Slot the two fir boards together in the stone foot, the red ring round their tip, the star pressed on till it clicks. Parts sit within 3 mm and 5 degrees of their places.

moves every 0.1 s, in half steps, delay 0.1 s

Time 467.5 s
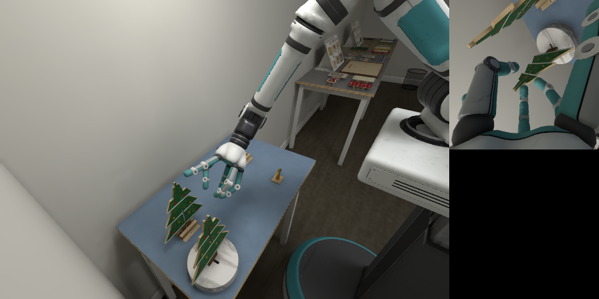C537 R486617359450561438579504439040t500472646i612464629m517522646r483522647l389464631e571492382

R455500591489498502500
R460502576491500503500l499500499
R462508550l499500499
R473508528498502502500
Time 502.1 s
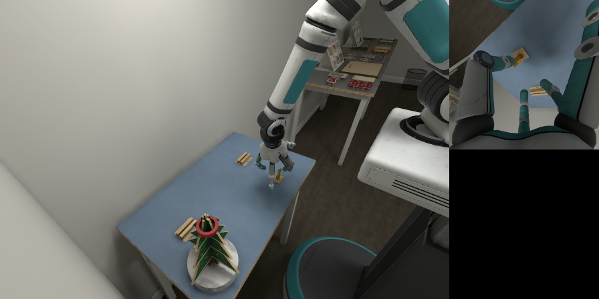C537 R546643410518595527417500556066t500459646i612464629m524533646r476533647l388464629e574490383

R517522519
hold
hold
hold
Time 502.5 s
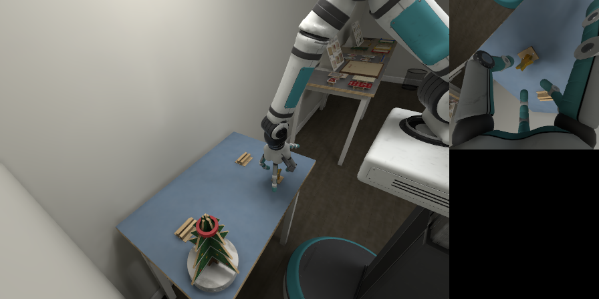C537 R550648415520594527419500558066t500459646i612464629m524533646r476533647l388463629e571494387

R507514505502500500500t500501500m499499500r501498500
R510530510502502500500t500504500m497496500r503496500
R510534512r503496500
R508530512t500504500m497496500r503496500
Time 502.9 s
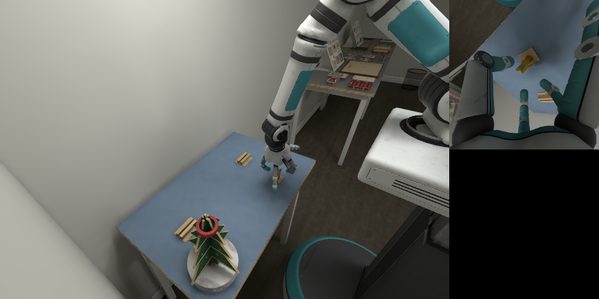C537 R551651416520594528419500559063t500460646i612464629m523532646r477532647l388463629e570496389

R508526510t500504500m497496500r503496500
R509524508t500504500m497496500r503496500
R507520505t500504500m497496500r503496500
R507516505t500504500m497496500r503496500
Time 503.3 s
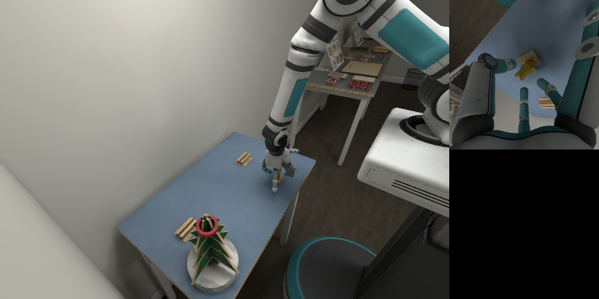C537 R552658418520594528419500559051t500466646i612464629m520527646r481527647l388463629e567501391

R505512505t500504500m497496500r503496500
R506510503t500504500m497496500r503496500
R504508503t500504500m497496500r503496500
R504506503t500504500m497496500r503495500
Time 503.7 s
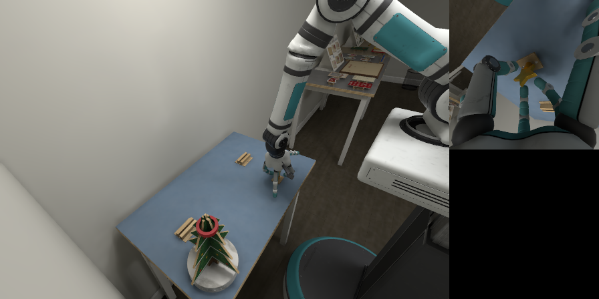C537 R553661419520594528419500559041t500471646i612464629m516523646r484522647l388463629e565504393

Rt500504500m497496500r503495500
Rt500504501m497496500r503495500
Rt500504501m497496500r504495500
Rt500505500m497496500r504495500
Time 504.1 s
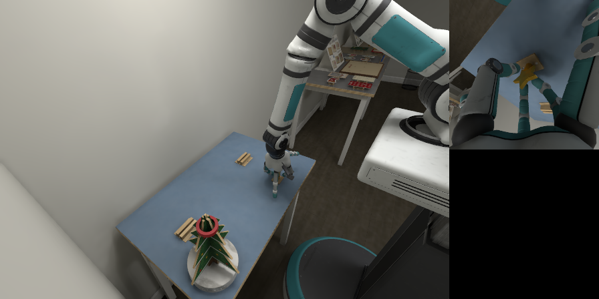C537 R553662420520594528419500559029t500476647i612464629m513518647r487517647l388463629e565504393

Rt500506500m497496500r504495500
Rt500506500m497496500r504495500
Rt500505500m497496500r504495499
Rt500506500m497495500r504494499
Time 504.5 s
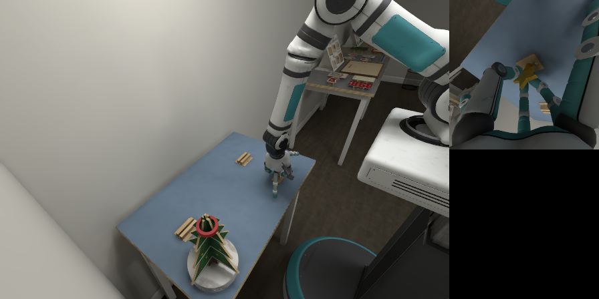C537 R553662420520594528419500559016t500482647i612464629m510514647r492511647l388463629e565504393

Rt500506500m497495500r504494500
Rt500506500m496495500r504494502
Rt500501499m495495500r501500499
Rt500508495i500500501m495494495r507491493
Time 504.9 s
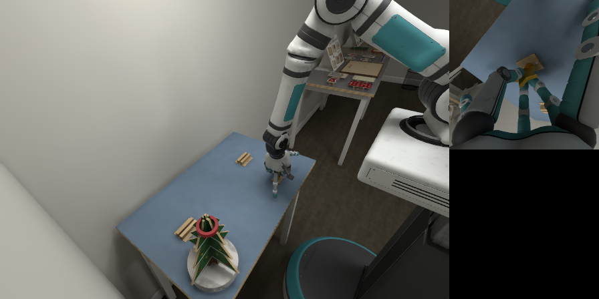C537 R553662420520594528419500559007t500487648i612464629m508510648r494508650l388463629e565504393

Rt500521486i497501503m488485486r514481483l504501504
Rt500531476i494502505m483477477r520474476l506502505
Rt500533473i494502505m481476476r521473473l506502505
Rt500532474i494502505m482476477r520472473l506502505
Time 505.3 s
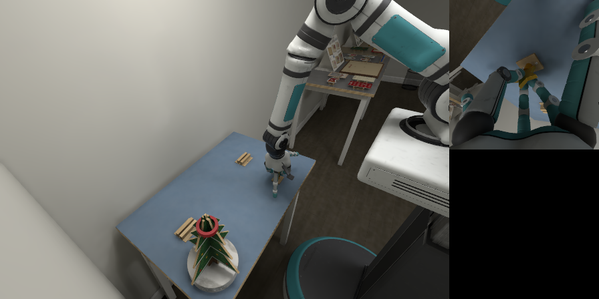C537 R553662420520594528419500559003t500489647i610464632m506508647r495506648l390464632e565504393

Ri494502505l506502505
Ri494502504l506502505
R502490498i494502504l506502504
R504480499i494502504
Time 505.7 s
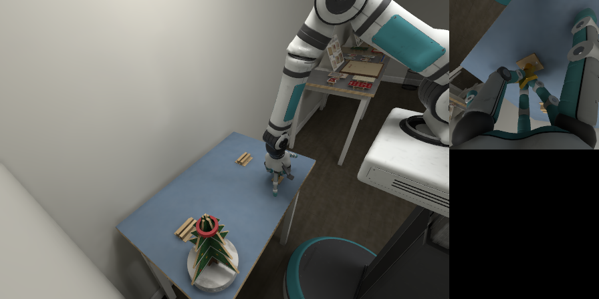C537 R553662420520594528419500559003t500490646i603467638m506508647r495507648l397467638e565504393

R504466501i493502504l503501502
R504462501i493502504l504501503
R502474500t500531475i493502504l504501503
Ri494502503r520472472l501500501
